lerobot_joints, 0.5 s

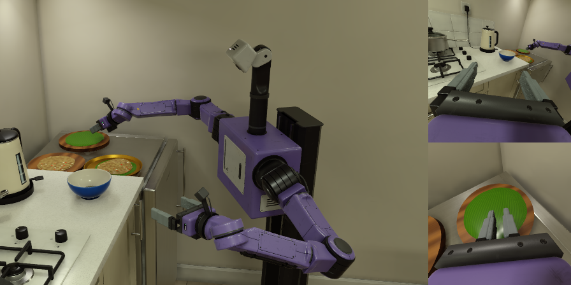R joints 96 95 79 82 34 51 42, 511 -765 68, 56 -61 -56, -73 -68 0, 19. L joints 152 113 49 111 128 75 -85, 448 344 246, 45 -89 -7, -89 -45 -5, 94. Torso joints 654. Base. Camera 759 1508 928, -32 -87 -38, -94 33 3
{"right_j1.pos": 96.5, "right_j2.pos": 94.8, "right_j3.pos": 78.8, "right_j4.pos": 82.2, "right_j5.pos": 33.7, "right_j6.pos": 50.7, "right_j7.pos": 42.1, "right_grip.pos": 20, "left_j1.pos": 151.9, "left_j2.pos": 112.6, "left_j3.pos": 49.1, "left_j4.pos": 111.3, "left_j5.pos": 128.2, "left_j6.pos": 75.1, "left_j7.pos": -84.6, "left_grip.pos": 100, "t1.pos": 653.6, "forward.pos": 0.0, "left.pos": 0.0, "turn_left.pos": 0.0}

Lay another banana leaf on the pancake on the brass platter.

{"right_j1.pos": 94.3, "right_j2.pos": 86.8, "right_j3.pos": 74.7, "right_j4.pos": 64.7, "right_j5.pos": 41.5, "right_j6.pos": 40.5, "right_j7.pos": 43.0, "right_grip.pos": 20, "left_j1.pos": 151.9, "left_j2.pos": 112.6, "left_j3.pos": 49.1, "left_j4.pos": 111.3, "left_j5.pos": 128.2, "left_j6.pos": 75.2, "left_j7.pos": -84.6, "left_grip.pos": 100, "t1.pos": 653.6, "forward.pos": 0.0, "left.pos": 0.0, "turn_left.pos": 0.0}
